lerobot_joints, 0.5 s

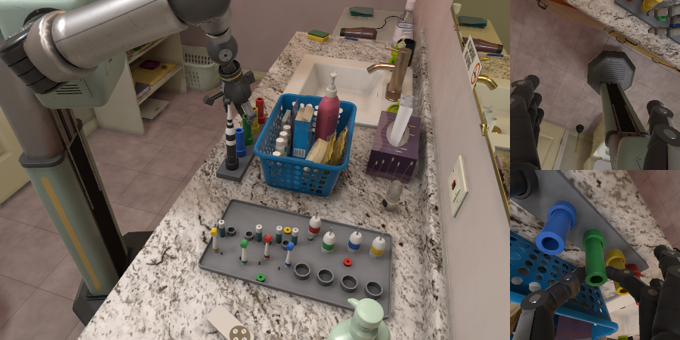R joints 115 18 -115 122 -56 -4 74, 464 -10 112, 24 17 -96, -47 88 4, 19, tips 0 -18 144, 23 77 145, 0 18 146, -23 79 145. L joints 159 49 -107 140 -80 56 -91, 301 207 345, 0 0 -100, 0 -100 0, 126, tips 0 76 145, 23 -74 147, 0 -74 147, -23 -74 147. Torso joints 762. Base. Camera 432 -914 670, 5 76 -64, 100 -6 0
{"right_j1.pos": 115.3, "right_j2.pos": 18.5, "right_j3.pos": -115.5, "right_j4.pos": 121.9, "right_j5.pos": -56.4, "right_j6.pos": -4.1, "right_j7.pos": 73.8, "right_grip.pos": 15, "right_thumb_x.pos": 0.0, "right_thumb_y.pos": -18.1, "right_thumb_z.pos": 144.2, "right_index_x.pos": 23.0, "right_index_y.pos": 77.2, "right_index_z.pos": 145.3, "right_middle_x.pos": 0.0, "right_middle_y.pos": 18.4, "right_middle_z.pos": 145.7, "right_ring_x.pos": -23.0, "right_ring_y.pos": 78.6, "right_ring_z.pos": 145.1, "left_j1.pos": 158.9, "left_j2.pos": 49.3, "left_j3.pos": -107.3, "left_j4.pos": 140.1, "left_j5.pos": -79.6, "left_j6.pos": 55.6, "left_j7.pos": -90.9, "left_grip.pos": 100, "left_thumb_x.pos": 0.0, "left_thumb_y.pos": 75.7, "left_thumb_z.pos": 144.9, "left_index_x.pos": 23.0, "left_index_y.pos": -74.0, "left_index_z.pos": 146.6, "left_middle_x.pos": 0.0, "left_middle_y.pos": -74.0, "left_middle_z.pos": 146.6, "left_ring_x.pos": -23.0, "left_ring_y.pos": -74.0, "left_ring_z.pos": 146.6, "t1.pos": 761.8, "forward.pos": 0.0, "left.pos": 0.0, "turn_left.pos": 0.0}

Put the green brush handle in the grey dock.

{"right_j1.pos": 113.8, "right_j2.pos": 18.2, "right_j3.pos": -116.2, "right_j4.pos": 121.3, "right_j5.pos": -55.9, "right_j6.pos": -5.5, "right_j7.pos": 73.2, "right_grip.pos": 3, "right_thumb_x.pos": 0.0, "right_thumb_y.pos": -10.5, "right_thumb_z.pos": 141.7, "right_index_x.pos": 23.0, "right_index_y.pos": 77.2, "right_index_z.pos": 145.2, "right_middle_x.pos": 0.0, "right_middle_y.pos": 6.9, "right_middle_z.pos": 141.1, "right_ring_x.pos": -23.0, "right_ring_y.pos": 77.9, "right_ring_z.pos": 145.1, "left_j1.pos": 158.8, "left_j2.pos": 49.3, "left_j3.pos": -107.4, "left_j4.pos": 140.1, "left_j5.pos": -79.6, "left_j6.pos": 55.6, "left_j7.pos": -90.9, "left_grip.pos": 100, "left_thumb_x.pos": 0.0, "left_thumb_y.pos": 75.7, "left_thumb_z.pos": 144.9, "left_index_x.pos": 23.0, "left_index_y.pos": -74.0, "left_index_z.pos": 146.6, "left_middle_x.pos": 0.0, "left_middle_y.pos": -74.0, "left_middle_z.pos": 146.6, "left_ring_x.pos": -23.0, "left_ring_y.pos": -74.0, "left_ring_z.pos": 146.6, "t1.pos": 761.8, "forward.pos": -0.1, "left.pos": 0.0, "turn_left.pos": 0.0}
